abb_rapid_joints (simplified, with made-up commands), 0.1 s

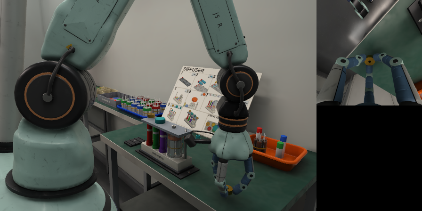R joints 35 16 135 16 21 -61, 257 -196 41, 1 0 -100, 98 21 1, 20, tips 0 -17 147, 16 10 146, -16 9 147. Torso joints 232. Base. Camera -169 -441 360, 63 73 -25, 76 -65 0
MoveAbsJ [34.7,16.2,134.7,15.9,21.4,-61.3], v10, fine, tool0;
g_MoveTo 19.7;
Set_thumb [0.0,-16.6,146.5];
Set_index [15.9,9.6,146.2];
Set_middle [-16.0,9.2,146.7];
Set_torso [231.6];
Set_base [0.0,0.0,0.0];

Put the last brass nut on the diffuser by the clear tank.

MoveAbsJ [32.9,9.4,134.9,12.1,27.6,-69.4], v300, fine, tool0;
g_MoveTo 5.2;
Set_thumb [0.0,-6.0,141.9];
Set_index [2.6,1.7,138.8];
Set_middle [-1.4,0.4,139.1];
